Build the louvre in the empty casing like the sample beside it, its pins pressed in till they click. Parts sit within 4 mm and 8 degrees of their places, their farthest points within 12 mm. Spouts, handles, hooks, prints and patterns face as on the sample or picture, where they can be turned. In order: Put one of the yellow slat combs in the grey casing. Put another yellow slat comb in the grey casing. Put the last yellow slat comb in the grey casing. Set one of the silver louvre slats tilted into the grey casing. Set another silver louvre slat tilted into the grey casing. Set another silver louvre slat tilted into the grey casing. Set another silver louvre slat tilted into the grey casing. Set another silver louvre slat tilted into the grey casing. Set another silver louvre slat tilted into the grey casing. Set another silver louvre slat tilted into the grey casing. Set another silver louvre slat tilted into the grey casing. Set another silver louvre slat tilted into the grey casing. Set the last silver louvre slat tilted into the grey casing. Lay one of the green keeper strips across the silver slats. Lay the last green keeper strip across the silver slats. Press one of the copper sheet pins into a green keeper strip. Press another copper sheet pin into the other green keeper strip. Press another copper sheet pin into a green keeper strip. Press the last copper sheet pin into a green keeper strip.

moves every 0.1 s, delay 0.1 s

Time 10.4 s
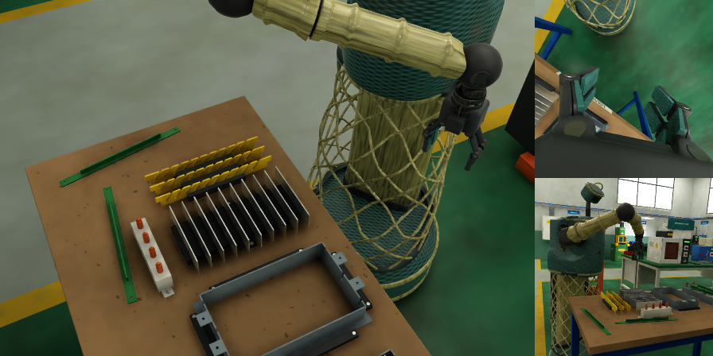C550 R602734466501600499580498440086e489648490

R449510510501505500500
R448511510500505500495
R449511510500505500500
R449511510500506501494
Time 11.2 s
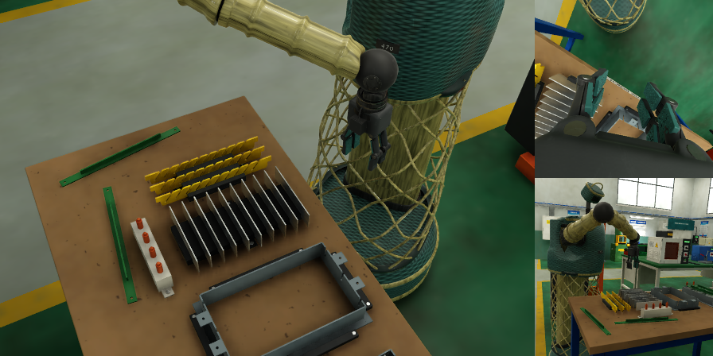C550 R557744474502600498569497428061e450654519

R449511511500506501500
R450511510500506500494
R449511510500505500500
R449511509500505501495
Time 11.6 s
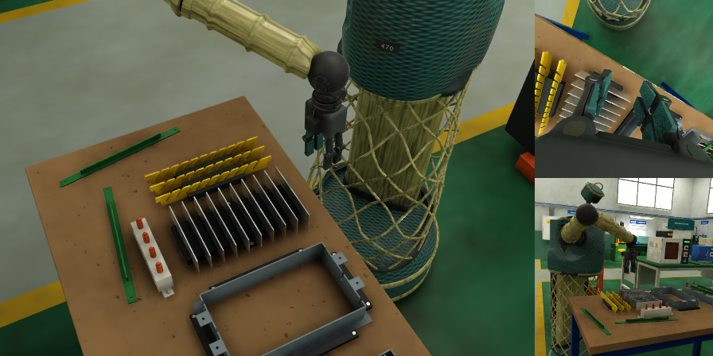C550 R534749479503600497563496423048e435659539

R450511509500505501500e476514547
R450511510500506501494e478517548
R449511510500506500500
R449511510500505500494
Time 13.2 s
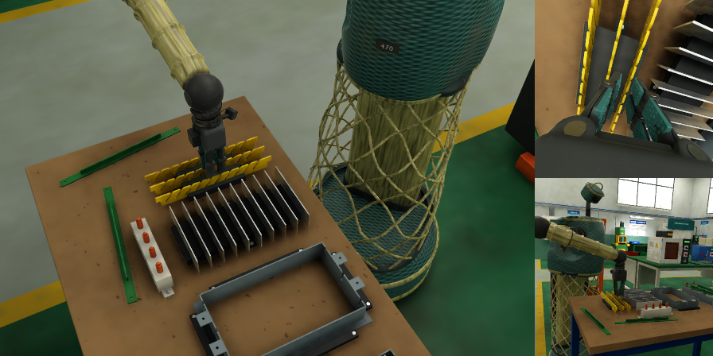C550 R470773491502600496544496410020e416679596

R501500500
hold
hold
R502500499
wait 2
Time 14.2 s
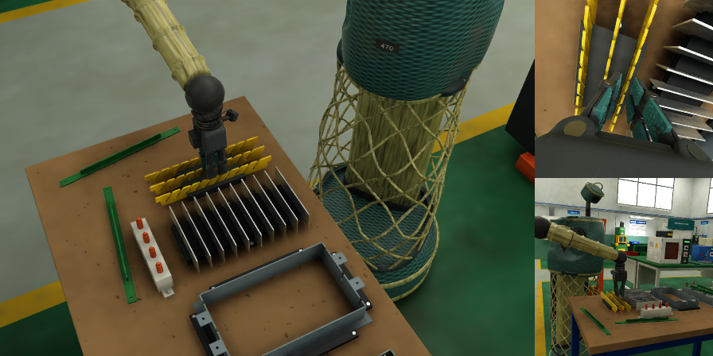C550 R471774490502600496544495410020e416680595

R501512497
R501507499
hold
hold
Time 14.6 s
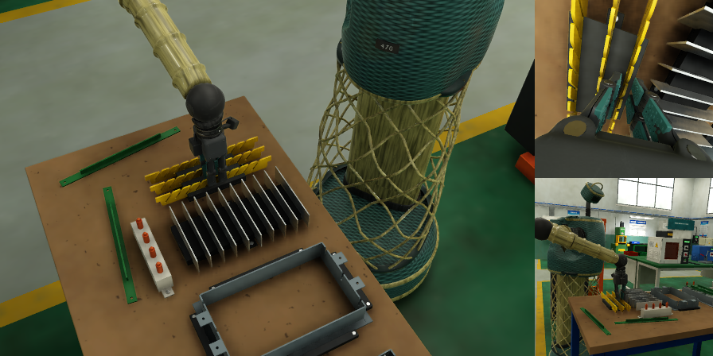C550 R470779489502600495543494410020e416681592

R501499500500500500480
hold
hold
hold
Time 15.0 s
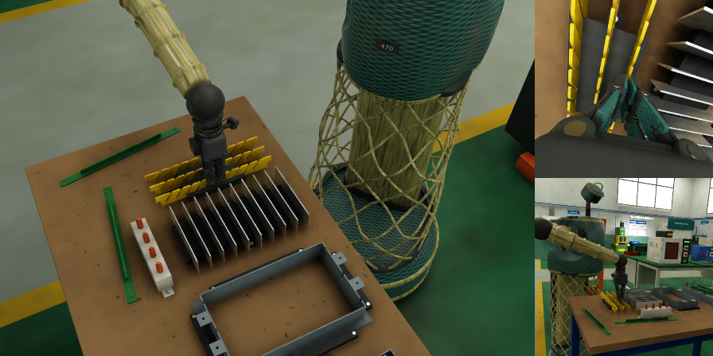C550 R471779489502600495543494410003e416681592

R500499500
R500493500
R500486500
R501476500e501495505
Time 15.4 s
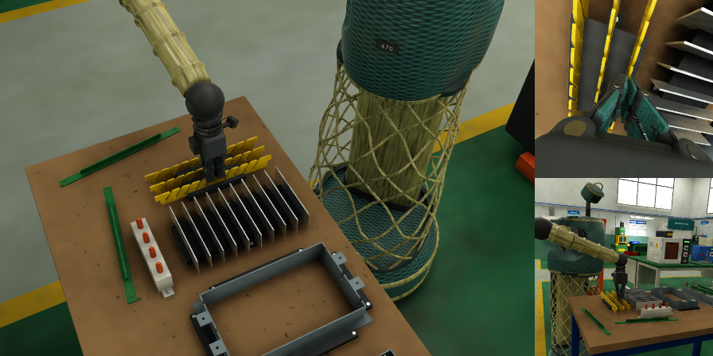C550 R470777489502600495543494410003e416681593

R502469497e501492504
R507468485e502488489
R513472470
R518483458
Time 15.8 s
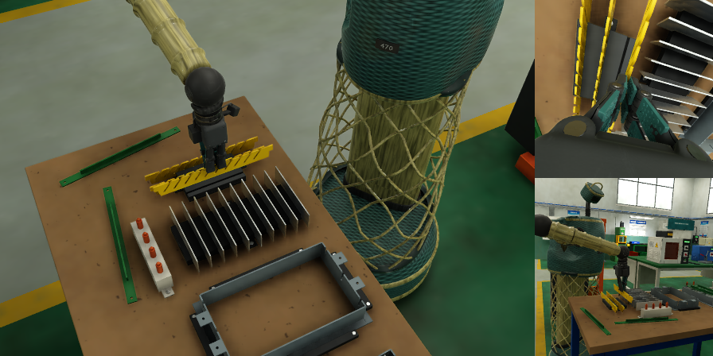C550 R472764485502600494543494410003e416677593

R521494452
R522500451
R522501451e515497443
R522501450e516501446
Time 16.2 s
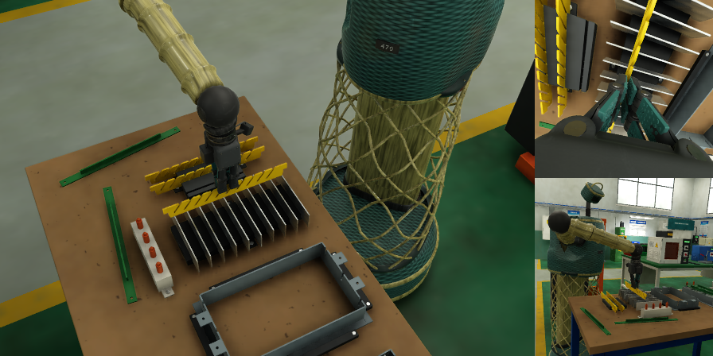C550 R481762464502600496543495410003e420671570

R523501449
R522501450
R522500450499500501500
R522501451
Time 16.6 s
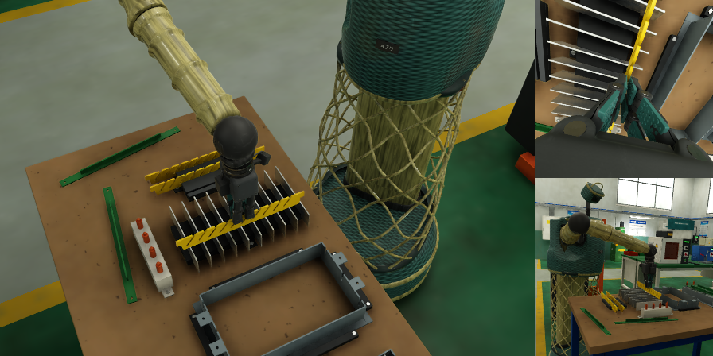C550 R491762442502600496543495410003e428671547

R522501450
R522501450
R522500450e527509459
R522501450e529510460
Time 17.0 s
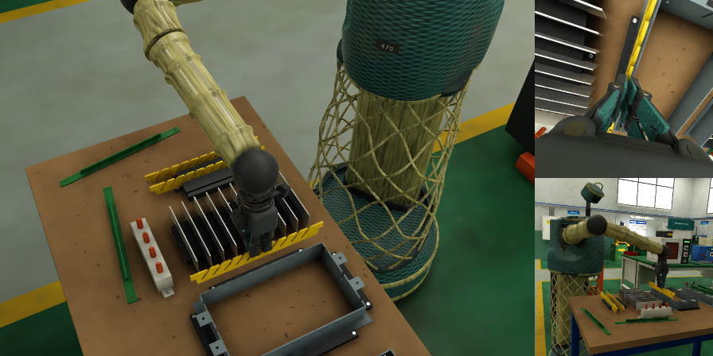C550 R501762420502600496543496410003e440672526

R521501450
R521501450
R521501450
R520502453
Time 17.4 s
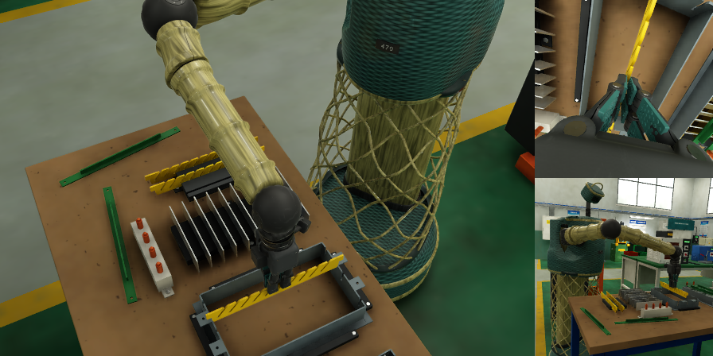C550 R510762399502600496543495410003e454676508

R518504458
R513507470
R507508483
R502505493
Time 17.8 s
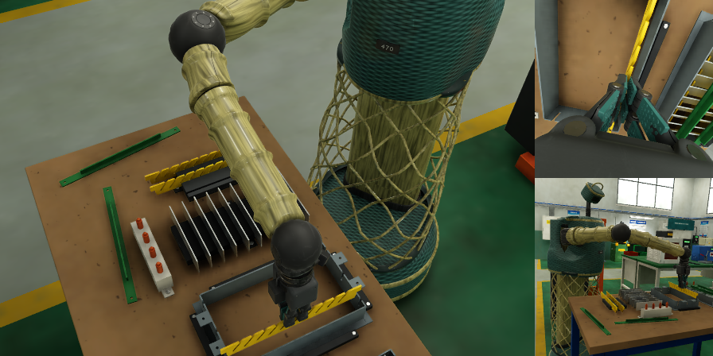C550 R517765383502600496543495410003e468681494

R499501498500500500500
hold
hold
hold
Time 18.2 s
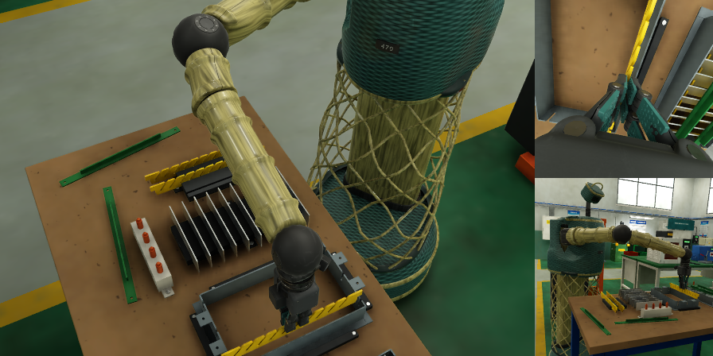C550 R517766382502600496543495410003e470682493

hold
R499499501
hold
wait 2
R503500501
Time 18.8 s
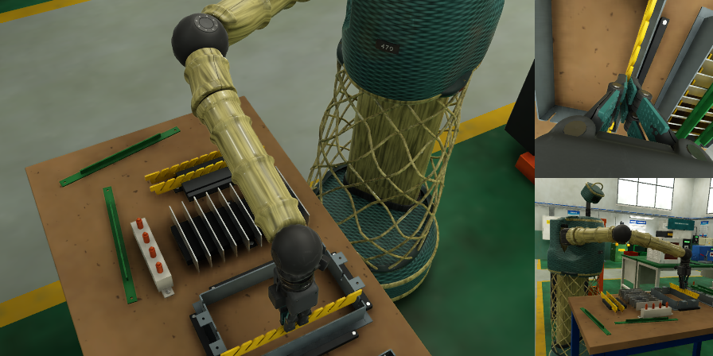C550 R517766382502600496543495410003e470682493

R505500501501500500500
R506502502502500501500
R506505501
R504511501
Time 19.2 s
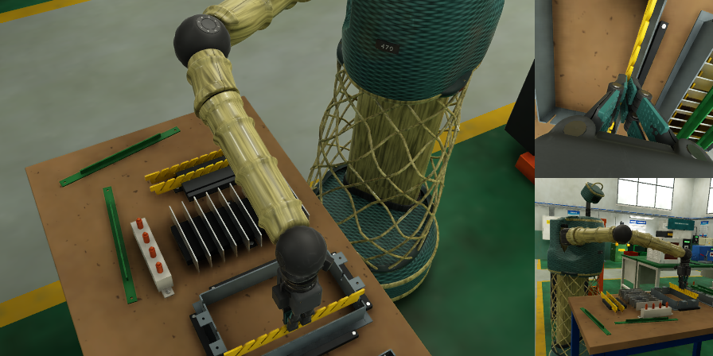C550 R519766382501600497543497410003e471682492

R501517501
R499519501499500499500
R499518501498500499500
R500516501498500499500
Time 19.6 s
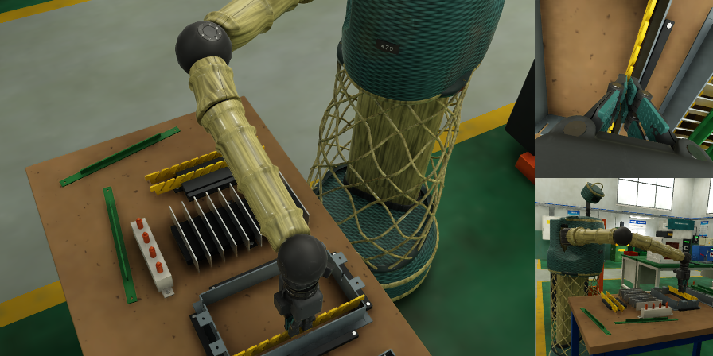C550 R519774383502600497543496410003e472685491

R501513501498500499500
R500507500
R500502500
hold
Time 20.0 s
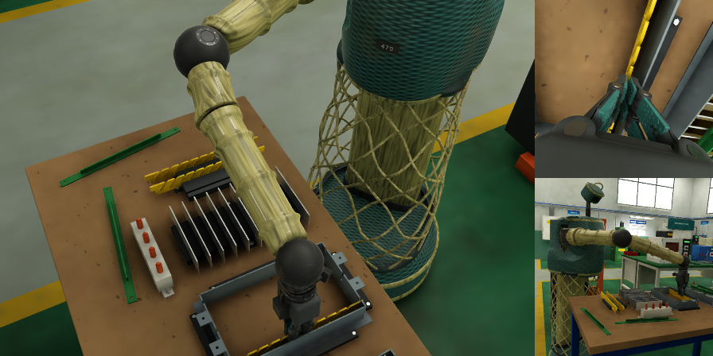C550 R519778383503600494543494410003e470688492

hold
hold
R500499500500500500510
R500499500500500500503
R500498500
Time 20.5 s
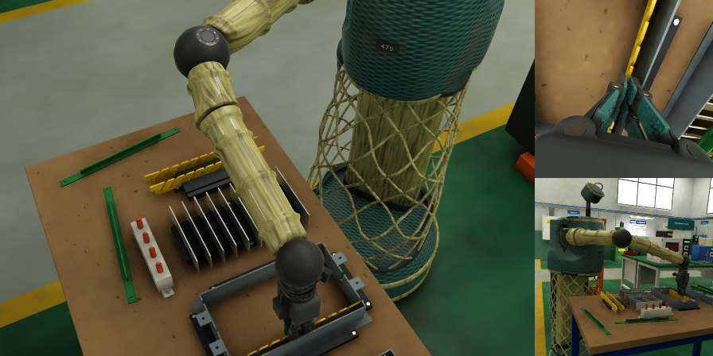C550 R519778383503600494543494410010e470689492

R501492500
R499483503
R493478516
R486479530
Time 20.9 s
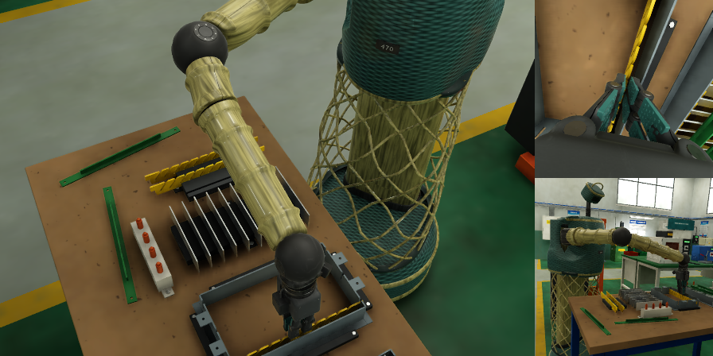C550 R519773384503600494543494410008e469686493

R480487541501500500500
R478495546501500500503
R478499549
R477499550501500500504
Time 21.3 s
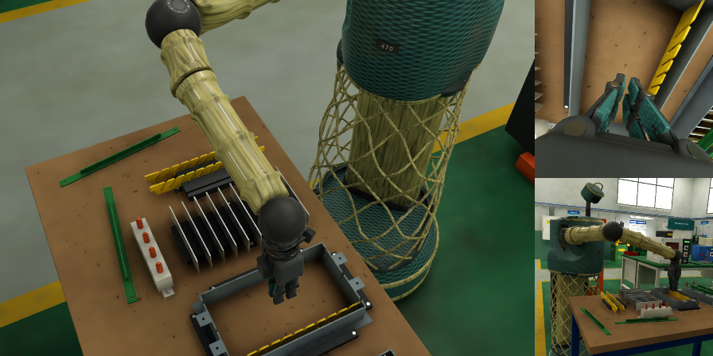C550 R510769402502600494543494410011e456679505

R477499550502500500500
R477501550
R477500549
R477500549502500500500e473498541
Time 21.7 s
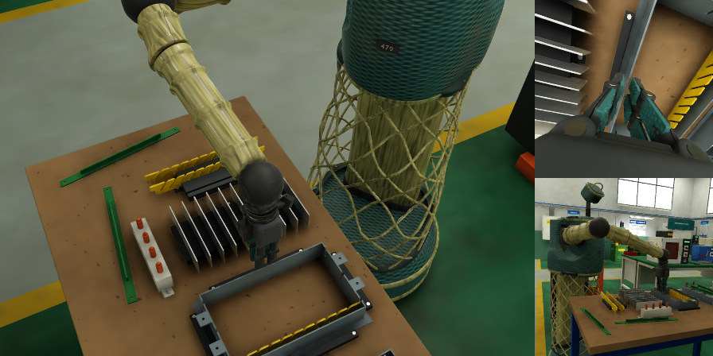C550 R500769423502600495543495410012e441675522

R477500550e474499543
R477500550501500501503e476497545
R477500550e478497546
R478500550502500500500e479499548
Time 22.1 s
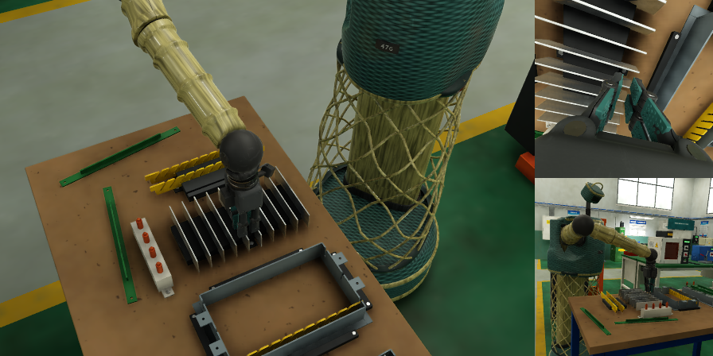C550 R490769445501600496543496410015e430674542

R478499549e481501549
R477500549
R477500549
R478500549502500501503
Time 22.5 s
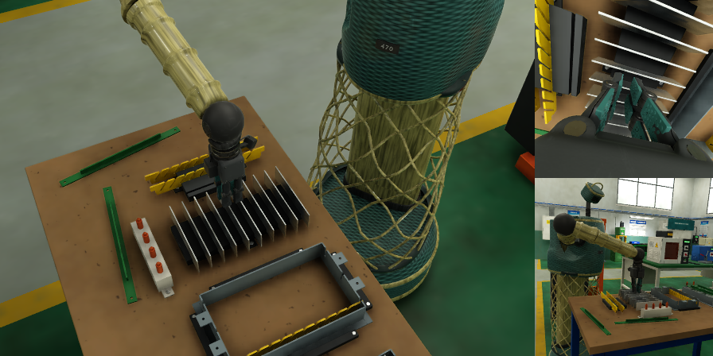C550 R480769467501600497543497410015e421674564

R478500549
R478502549
R479504546e494512554
R481508540e497514546
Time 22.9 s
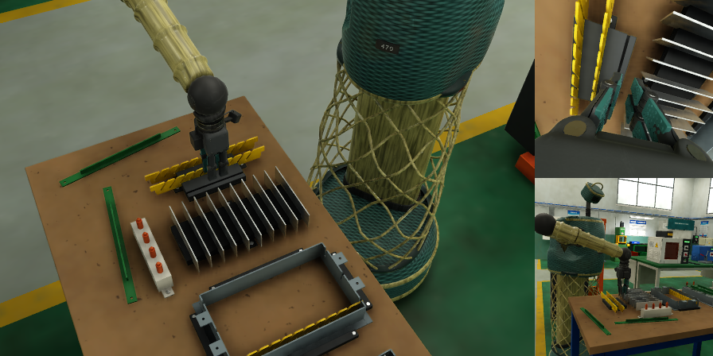C550 R471769488500600498543498410018e417675588

R488512527e499511529
R495513513e500507511
R499509504e500503502
R500503501501500501500e500501498
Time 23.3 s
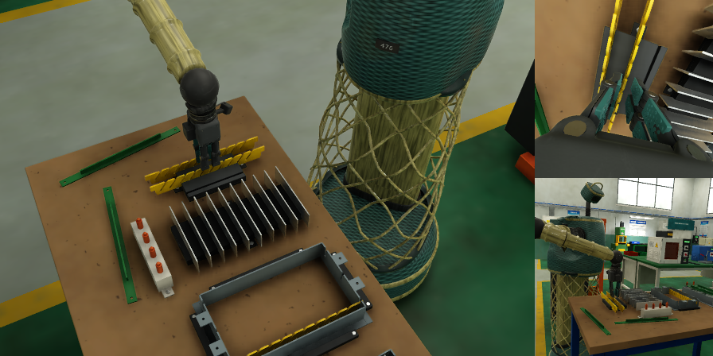C550 R466774498501600498543498410018e416680602

R500499500
hold
hold
hold
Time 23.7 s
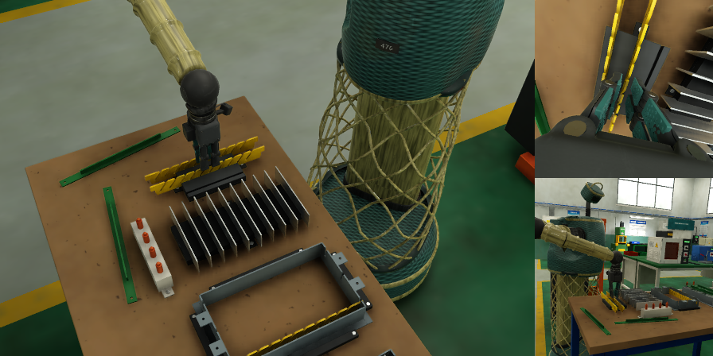C550 R466775498500600499543499410018e416680602

R501500499
R502500499
hold
hold
hold
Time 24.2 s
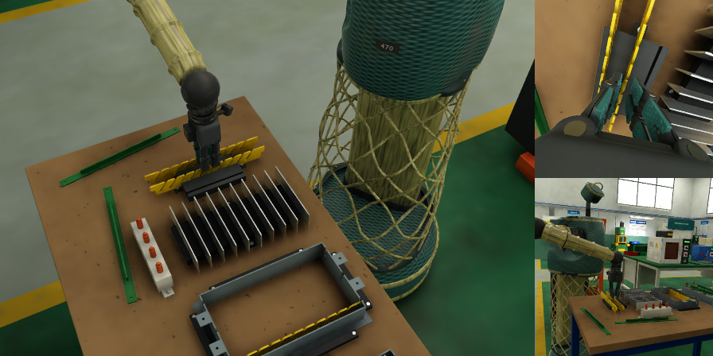C550 R466775498500600499543499410018e416680601

R500504500
R501509499
R501511499
R501509500
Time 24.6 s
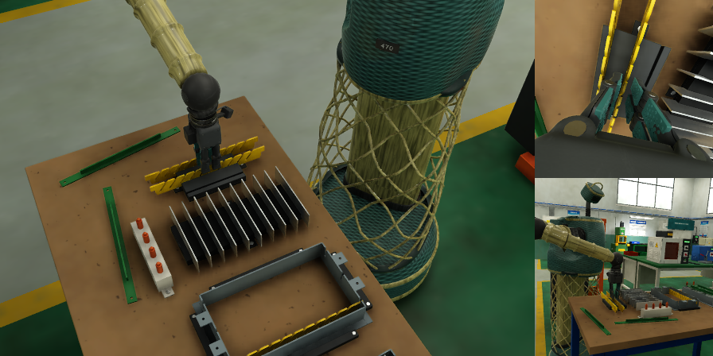C550 R466777498500600499543499410018e416681601

R501505500
hold
hold
R500500500500500499482
hold
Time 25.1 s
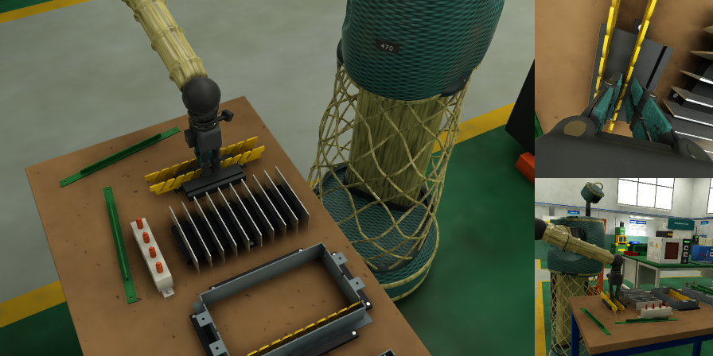C550 R466779497500600499543499410018e416681600

hold
hold
R501498500
R501493500
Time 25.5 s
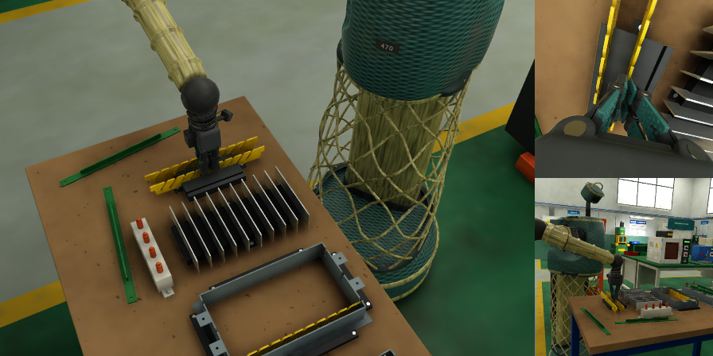C550 R466779498501600499543499410003e416682600

R500485500
R501475500
R502467497
R508467483
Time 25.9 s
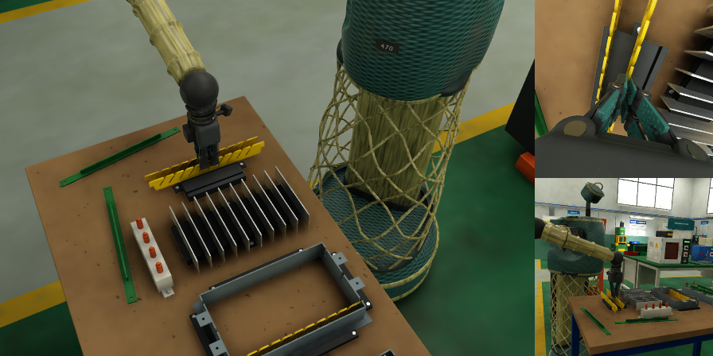C550 R466773498501600499543499410003e416680602

R515473467e502486465
R520485456501500501500
R523495451
R524500449
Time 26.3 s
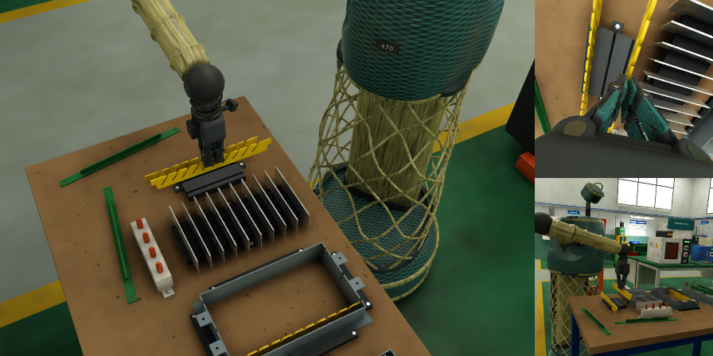C550 R472762485500600500543500410003e417673589

R524500449
R524500449
R524501449e516500447
R524501449
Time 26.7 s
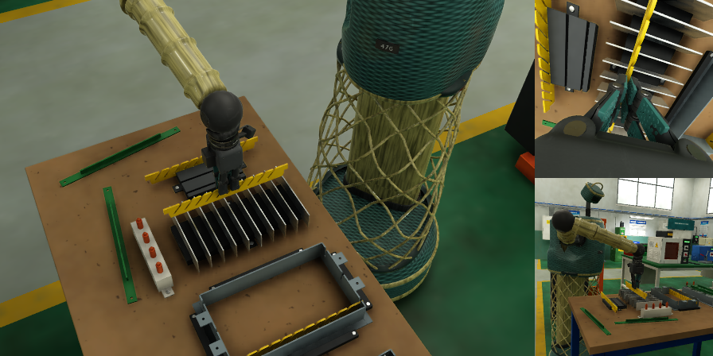C550 R482762463500600500543500410003e423669562

R523501450
R523500449
R524500449
R524500449
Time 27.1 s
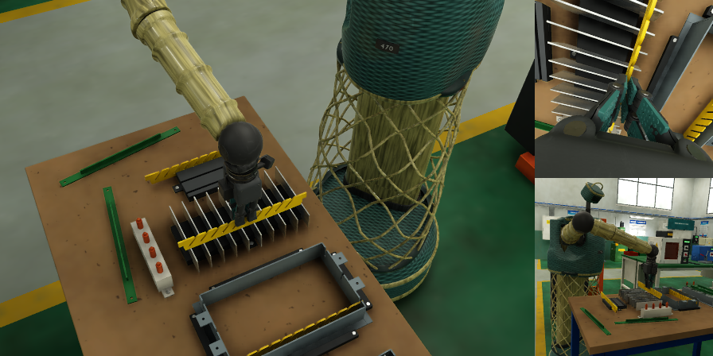C550 R492762441500600500543500410003e432669539

R523501449
R523500449e529509458
R522501450
R521502452
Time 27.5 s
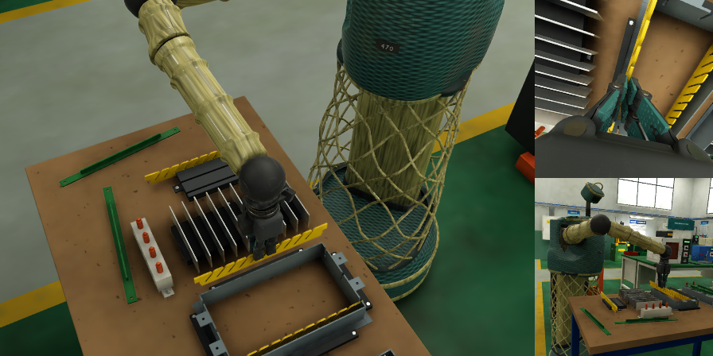C550 R503762419500600500543500410003e445672519

R519503456
R514507469
R508509482
R502505492
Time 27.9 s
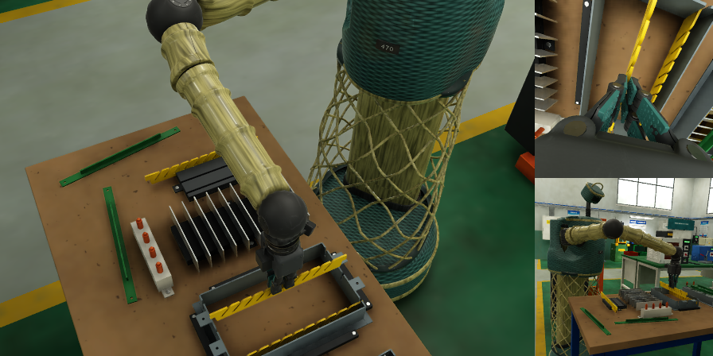C550 R511764400500600500543500410003e457676504

hold
R499500500
hold
hold
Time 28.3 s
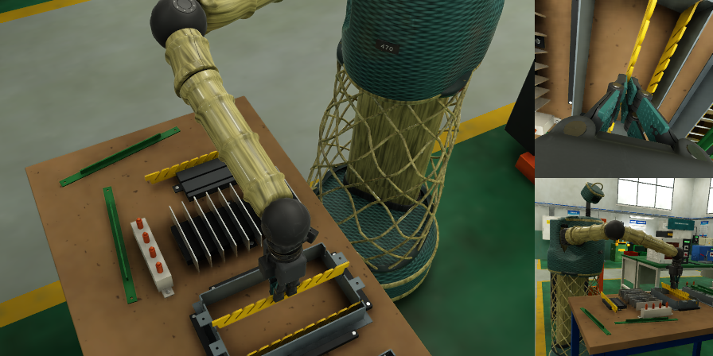C550 R512766398500600499543499410003e459677503

hold
R499499501
hold
hold
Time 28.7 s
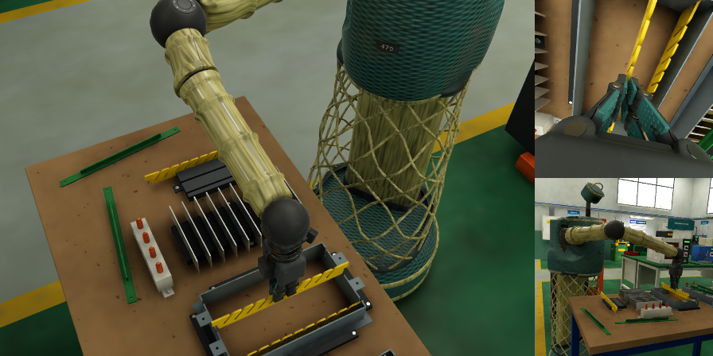C550 R512766398500600499543499410003e459677503

hold
R500504500
R500509500
R500515500
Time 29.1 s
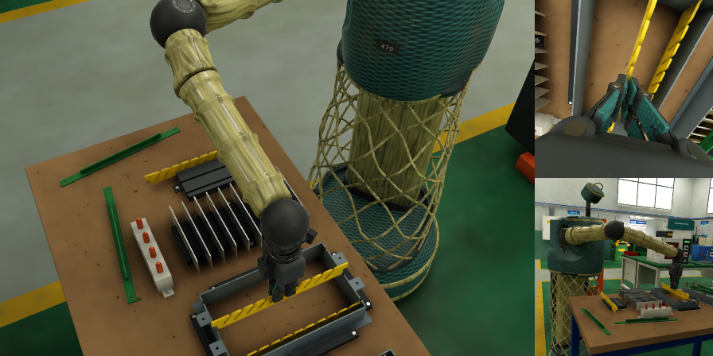C550 R511767398500600499543499410003e458677503

R500518500
R500518500
R500516501
R501515501
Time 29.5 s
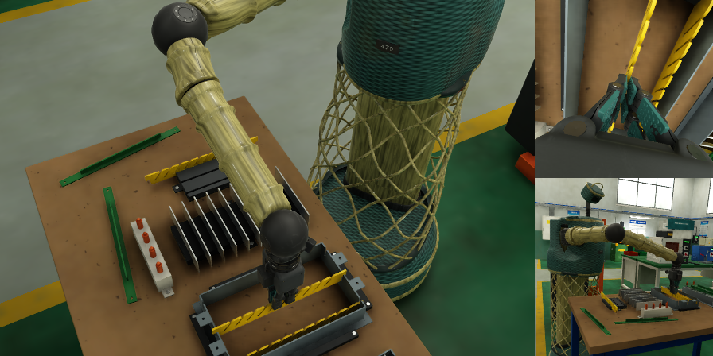C550 R511775398500600499543499410003e459681502

R500512501
R500507500
hold
hold
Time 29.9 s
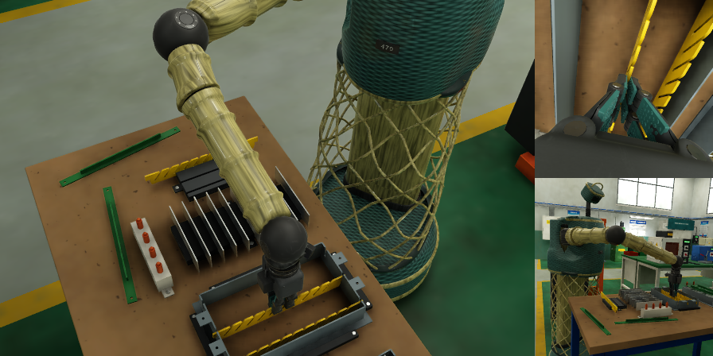C550 R511779398501600499543499410003e459684501

R501499500500500500500
R501499500500500500510
R500499500500500500506
hold
hold
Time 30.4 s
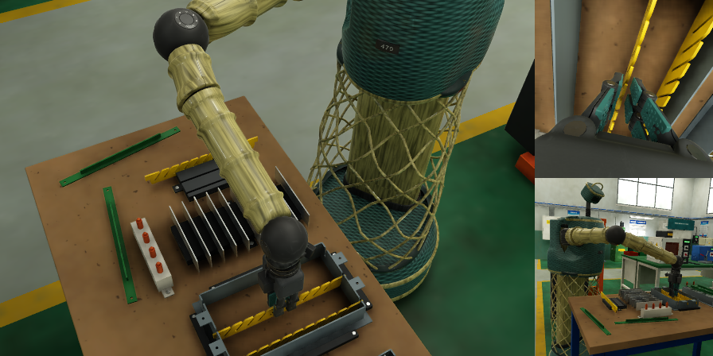C550 R511779398500600499543499410015e459684501

R500499500
R500491500
R499481503
R494476515
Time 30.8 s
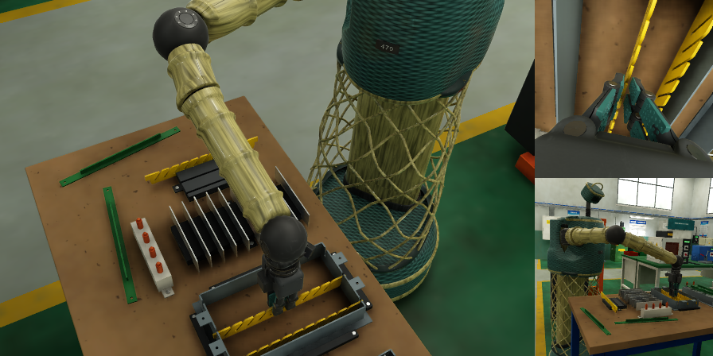C550 R511778398501600499543499410012e459683501

R487477530
R481486542501500500500
R477494548501500500503
R477500551
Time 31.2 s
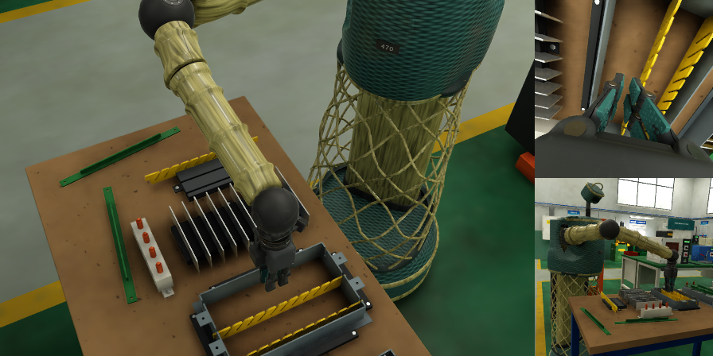C550 R506769410500600499543499410012e450676511

R477500551502500500500
R477500551
R477500550e472497545
R477501551e473500547
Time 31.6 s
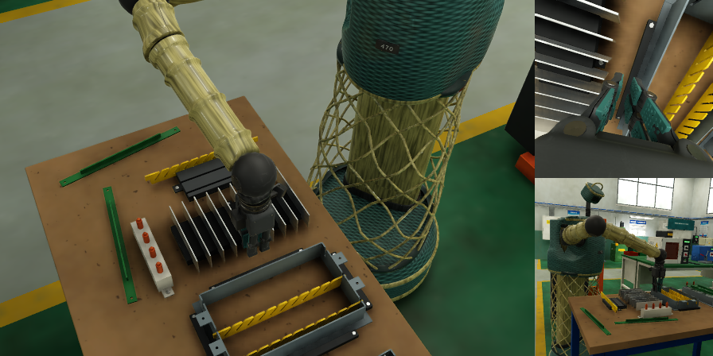C550 R496769432500600500543500410015e437672530

R477501552e476500547
R477500551502500501500e478499548
R477500550502500501503
R477500550
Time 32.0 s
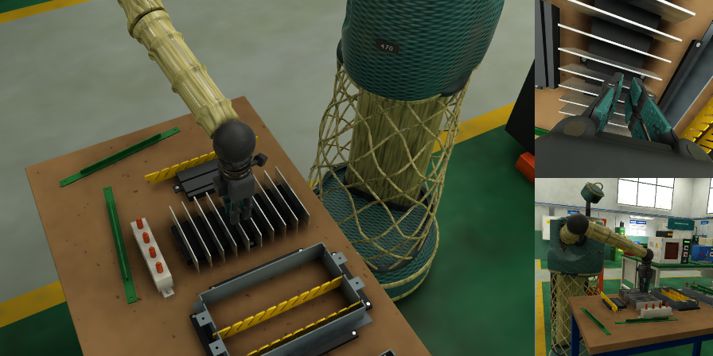C550 R486769454499600500543501410015e426672551

R477500551
R477500551
R477500551502500500500
R477500550e491509557
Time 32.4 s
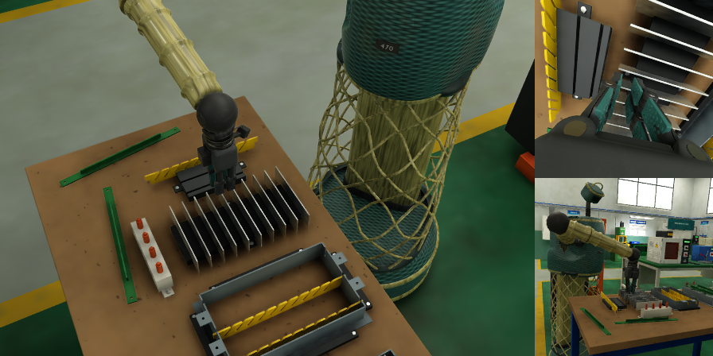C550 R476769476499600501543501410018e419673575

R478501550502500501503e493511559
R479504548502500501503e496512556
R481507542
R487511529
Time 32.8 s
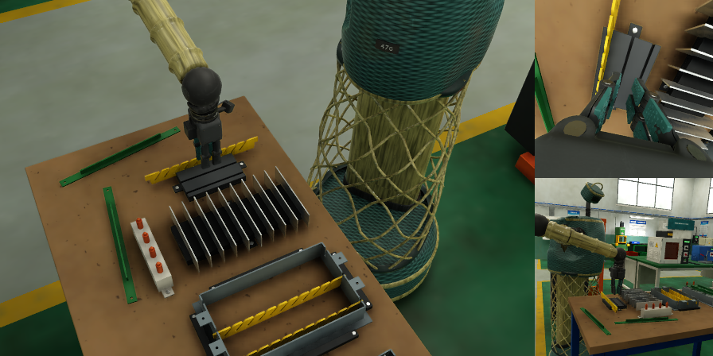C550 R466770498499600502543503410021e416677600

R493512515
R498508505
R500503501
hold
